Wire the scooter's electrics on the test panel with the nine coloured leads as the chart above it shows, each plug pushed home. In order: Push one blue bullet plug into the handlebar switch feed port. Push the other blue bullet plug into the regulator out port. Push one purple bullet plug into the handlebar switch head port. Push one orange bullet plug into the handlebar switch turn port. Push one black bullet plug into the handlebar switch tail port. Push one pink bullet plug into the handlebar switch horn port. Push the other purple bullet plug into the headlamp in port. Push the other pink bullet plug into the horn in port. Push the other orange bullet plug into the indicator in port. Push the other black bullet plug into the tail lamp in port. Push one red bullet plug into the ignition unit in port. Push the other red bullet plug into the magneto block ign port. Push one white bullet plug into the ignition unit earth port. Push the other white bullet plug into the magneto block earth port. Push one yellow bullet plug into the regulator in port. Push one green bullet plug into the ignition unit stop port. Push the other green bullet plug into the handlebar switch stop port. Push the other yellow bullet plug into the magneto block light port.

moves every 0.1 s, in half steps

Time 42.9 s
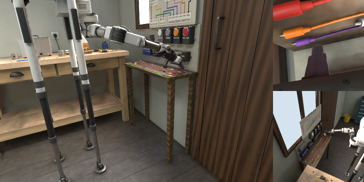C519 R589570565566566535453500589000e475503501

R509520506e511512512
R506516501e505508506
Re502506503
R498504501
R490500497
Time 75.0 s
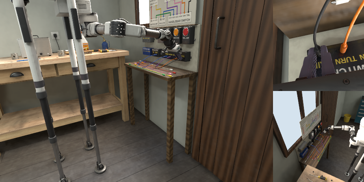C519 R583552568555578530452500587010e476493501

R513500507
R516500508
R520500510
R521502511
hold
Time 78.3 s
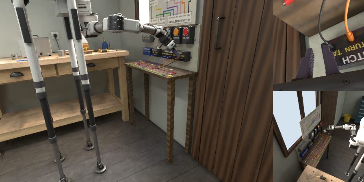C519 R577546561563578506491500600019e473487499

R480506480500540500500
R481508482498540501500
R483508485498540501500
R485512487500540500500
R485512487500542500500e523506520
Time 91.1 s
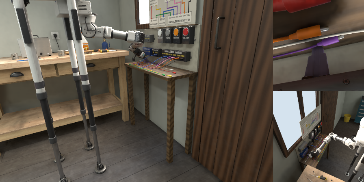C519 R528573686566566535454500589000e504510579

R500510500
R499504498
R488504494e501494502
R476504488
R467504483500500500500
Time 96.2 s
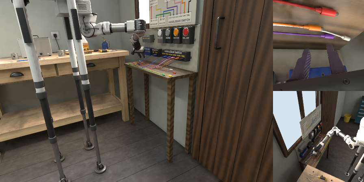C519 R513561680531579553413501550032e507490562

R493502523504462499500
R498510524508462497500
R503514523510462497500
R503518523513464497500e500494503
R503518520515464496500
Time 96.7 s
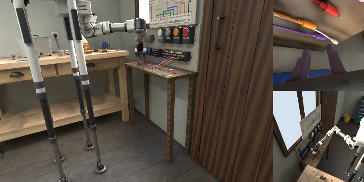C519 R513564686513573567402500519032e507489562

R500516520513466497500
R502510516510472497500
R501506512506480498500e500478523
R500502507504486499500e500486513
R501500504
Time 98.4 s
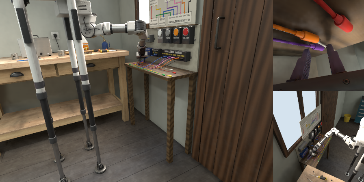C519 R513572691504568573400500505032e507492567

hold
hold
hold
hold
hold
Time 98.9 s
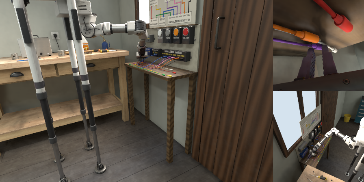C519 R513572691504568573400500505015e507492567

hold
R502500503
R506500505
R509500506
R511500504
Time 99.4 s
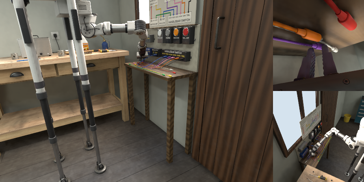C519 R514572692504568573400500505015e507491569

R508506501
R503510500
hold
R500504500
R500504500500500500485
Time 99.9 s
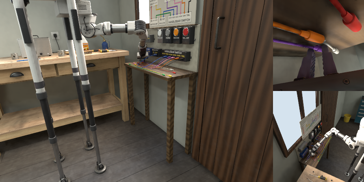C519 R515573692504568573400500505015e507492569

hold
hold
hold
hold
hold
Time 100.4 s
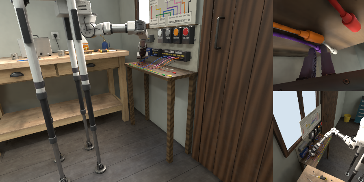C519 R515573692504568573400500505010e507492569

hold
hold
hold
hold
hold
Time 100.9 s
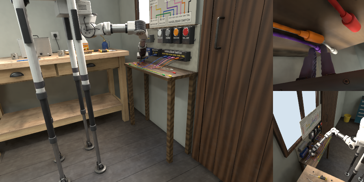C519 R515573692504568573400500505010e507492569

R502484499
R499462496497500500500
R492440483
R484428469497498500500e495436466
R476418455494498499500e489418456
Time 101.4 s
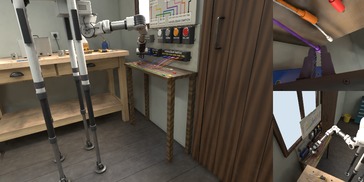C519 R513561688504569572400501505010e506483565

R470410447491496502500e482408453
R462408441488496501500
R460414435486494501500e476440435
R457422427483492501500e477466427
R454432420481488502500e478488419
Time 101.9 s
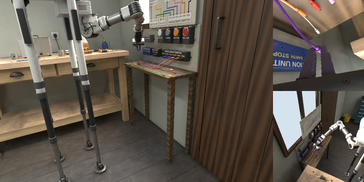C519 R503539671501577563400501500010e501465550

R448444412480486500500e476492423
R444458404477484500500e475502424
R442466401474482499500e474504429
R441470399474482499500e469492436
R440474398476484498500e467494437
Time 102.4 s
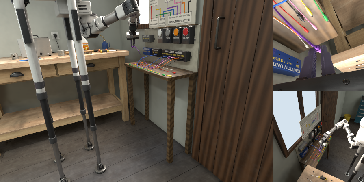C519 R489529647494589546401501486010e494463531

R440480398478486497500e466504435
R445492398478488497500e463502435
R452502401480490497500e456494438
R461506399483496498500e445490431
R472504398486502498500e432494421
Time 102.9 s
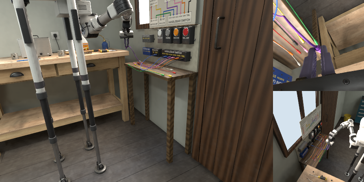C519 R477528621494595531402501479010e483462515

R490498392490512500500e413500413
R509492390493522500500e397506408
R526484392496530501500e391512412
R534480396500536500500e382516421
R542480400503540500500e383516436
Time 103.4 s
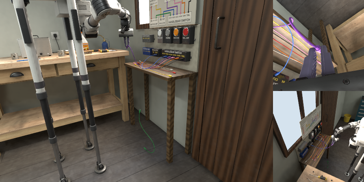C519 R481525594501596528400500503010e457464493

R544480403503540500500e391514450
R546480412502540499500e408512465
R550480424503540498500e427510477
R556484452506538498500e459502489
R563486484510538497500e492492499
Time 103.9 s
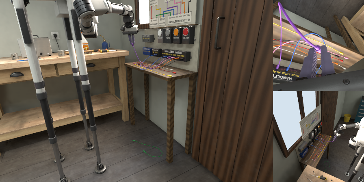C519 R494520576512595530407500536010e435467484

R571492527514536495500e531484511
R573496560517532489500e558480524
R574502584519530488500e577478532
R573504595520530487500e583476540
R572504598521530484500e592498541
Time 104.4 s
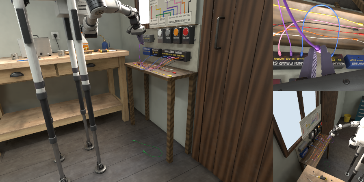C519 R513520593529588538421500561010e450462490

R570504598519530483500e597516544
R570506598519530483500
R571506599518528481500
R570504598515528481500
R567500597514528482500
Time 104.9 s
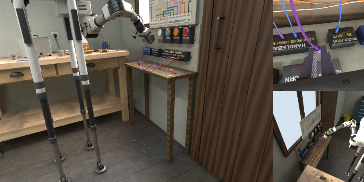C519 R531521618552576539439501579010e475465505

R562498591512526486500e585514589
R555496582510524487500e572510588
R541494564506518491500
R527492545502514493500
R513496523
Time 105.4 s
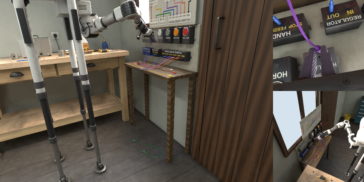C519 R542520634565569533454500589010e491467524

hold
R500500500
hold
R500498500502500499500
R508494497504500495500
R515490496506500488500
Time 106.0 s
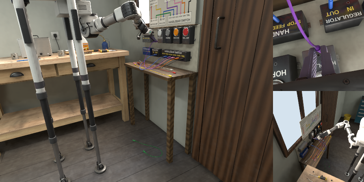C519 R543519634566566534454500589010e492468525

R520492497506500488500
R518494501506500491500
R518496504
R516498508e504498509
R516500508e504496509
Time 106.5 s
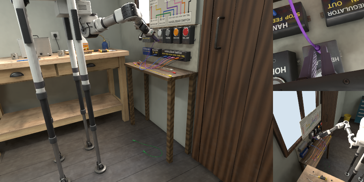C519 R547519635570562536454500589010e492470524

R520498510e506498511
R525498513502500496500
R529496515
R526498511
hold
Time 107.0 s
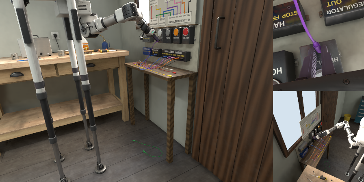C519 R549519636569563536453500588011e493470526

R510496500
R506496498
hold
hold
hold
R498498497500500500500
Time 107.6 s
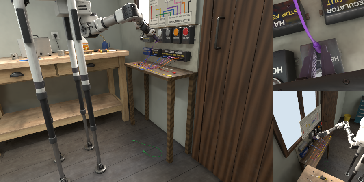C519 R549518636570561537453500588010e493470526

R492498493498500501500
R490500493496500508500
R492500496493500513500
R497500500490500520500e501470517
R500500500488500524500
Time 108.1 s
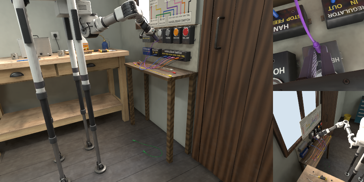C519 R547518635563570533453500589010e493467527

R498498501488500524500
R497500500490500520500
R498500501492500516500
R498500501494500509500
R500500500496500505500
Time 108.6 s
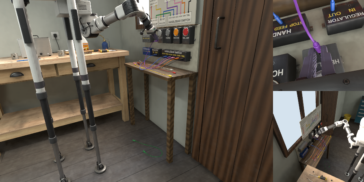C519 R547518635552581527453500589010e494463531

hold
hold
hold
R500500500500504500500
R503500500500508500500
R506498501498510501500
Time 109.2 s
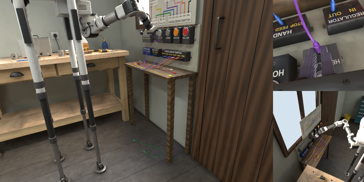C519 R547518635552581526456500590010e494463532

R506498501498508501500
R504500502500506500500e501492512
R507500502e500494507
R508500504
R508500504
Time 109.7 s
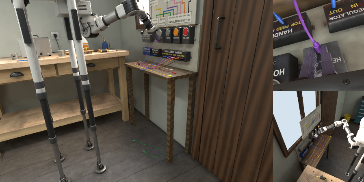C519 R549518636553581523460500592010e495462534

R507500502
R504500502
R503500500500500500500
hold
hold
R508500504
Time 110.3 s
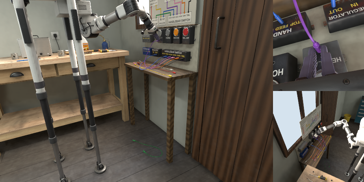C519 R549518636553582523460500591010e495462535

R512500506
R516500508
R519500508
hold
hold
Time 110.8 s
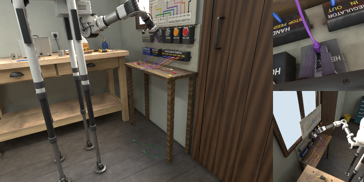C519 R551518637552582523459500591010e496463537

R506500501
R502500499
hold
R502500499
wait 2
R502500499500500500513
hold
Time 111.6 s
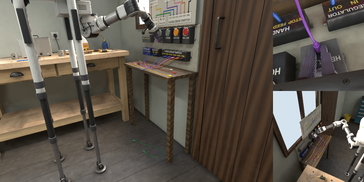C519 R551518637553582523459500591010e496463536

hold
hold
hold
hold
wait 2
R490486500e498504491
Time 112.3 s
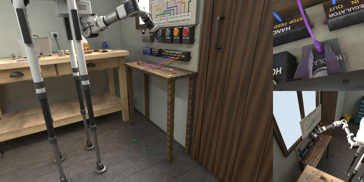C519 R551518637553582523460500591023e496463536

R479472499500496500497e499514486
R465480504502486499500
R454500515502476499500
R447516523500468497500
R447520526500464497500
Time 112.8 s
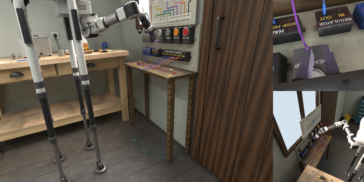C519 R541516640549581533444501583020e495467532

R448522524502462499500
R453524524502460499500e498524484
R457526523500460500500
R461526522500462500500
R461526522502462499500
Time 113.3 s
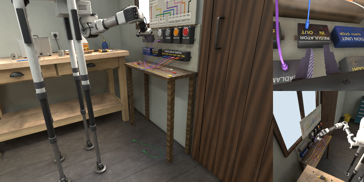C519 R529523646535580548419500559020e495474528

R464528522502462499500
R464532522502462499500e504534495
R465536524503462500500e504532499
R464540525503462500500
R462544526502462499500
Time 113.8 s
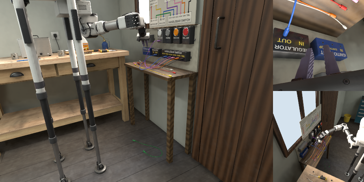C519 R520532652517579559404500529020e496483527

R459548529502462499500
R456554531502462499500
R454556532503462500500
R454560532503462500500e512544529
R454562532503462500500
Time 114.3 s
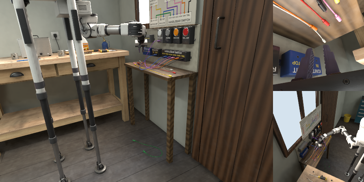C519 R509546659497578562400500495020e499495532

R453564534502462499500
R451564535502462499500
R454564535503462500500
R459560532501464502500e507544545
R462554526500468500500
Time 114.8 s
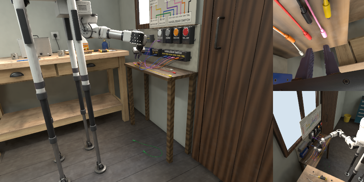C519 R497561668476577559407500462020e501508542

R470540520500476500500
R480528513500486500500
R492512506500494500500
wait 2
R500500500
R498502501
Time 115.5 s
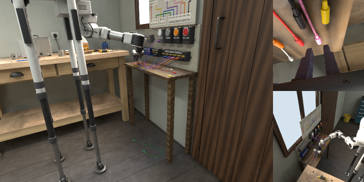C519 R493567670471577557411500454020e502513547

R494514509
R489524516
R491528514
R494526509
R498522504
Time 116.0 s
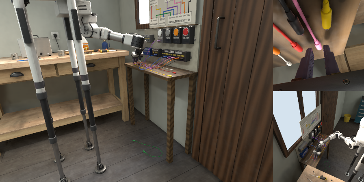C519 R492572673471577557411500454020e502515550

R498520501
R500512500e500502500
Re501496502
R500502500500498500500
hold
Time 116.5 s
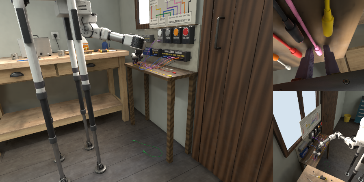C519 R492574673470577557411500454020e501516550

R500502500500500500500
hold
hold
R500502500500500500480
hold
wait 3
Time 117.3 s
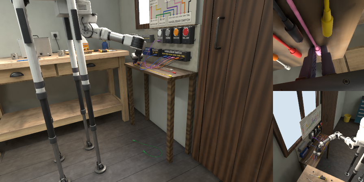C519 R491574673470577557411500454011e501517550

hold
hold
hold
Re496514498
Re486542498
Re475566497
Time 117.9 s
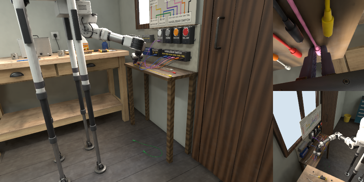C519 R491574673470577557412500453010e500520550

Re469576499
Re467576503
R500502500e463574508
Re461572512
Re459568516
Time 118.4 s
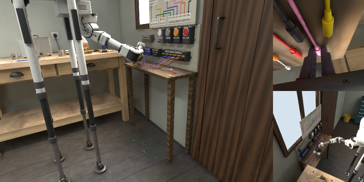C519 R492574673470577557412500453010e492538551

R500498500e463558518
R500482500e481528512
R499460496
R497440480500504500500
R494430462501506502500
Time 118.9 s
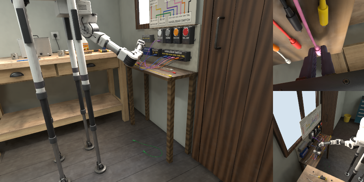C519 R491567672471577557411500454010e488544552

R492420446503508500500
R489416436501510502500
R488416428501514502500e493482438
R488424421501516502500e485484431
R487446410501512502500e470494425
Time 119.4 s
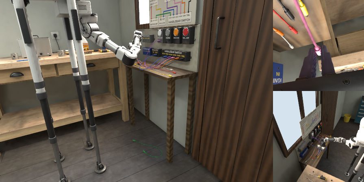C519 R489547655477576561406501465010e486540538

R486470403501508502500
R488498398498508501500
R490514397497508500500
R494522399497510500500e416520423
R501520399497512500500
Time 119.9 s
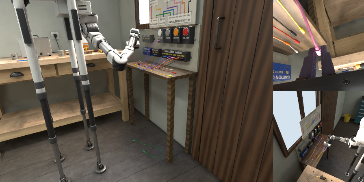C519 R486545630483576563404501473010e469545518

R510512394497518500500
R519504393498524501500
R530494391498530501500
R540488394498534501500
R544482396498536501500e428488459
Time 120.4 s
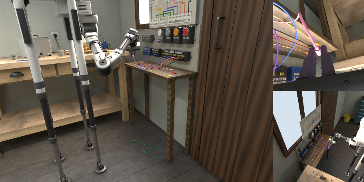C519 R492545603497577564400500495010e445548504

R547480396500538500500
R546478395500538500500
R547478396500538500500
R549478402498538501500
R553478414498538501500e474480479
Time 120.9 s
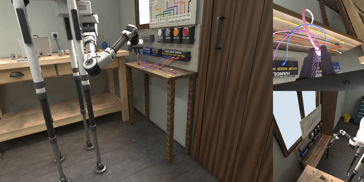C519 R504540577518577562404500528010e431545498

R559474442500540500500
R569472478500540500500e533486497
R577470522500538500500e570486507
R583472553500534500500e596474510
R581472574500534500500e607464514
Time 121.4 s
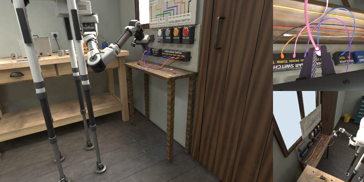C519 R522533574537577552419500558010e442539497

R579472581500534497500e609460525
R576472583500532497500e609458535
R576472583502530499500e610454545
R577472585500528500500e608452553
R576474583500526500500e602452561
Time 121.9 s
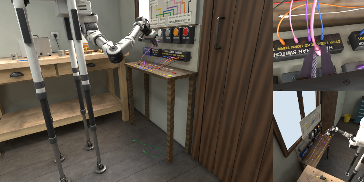C519 R541526594550577540438500578010e470528506

R568476576500526500500e591458567
R561478567502524499500e574460561
R546482550500518497500
R531488534499512498500
R515496519
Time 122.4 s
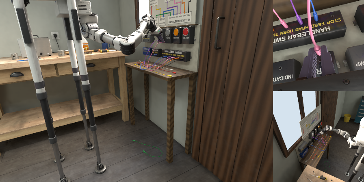C519 R555521609557577530453500588010e487518519

R505500506500502500500
hold
hold
hold
hold
R510494500
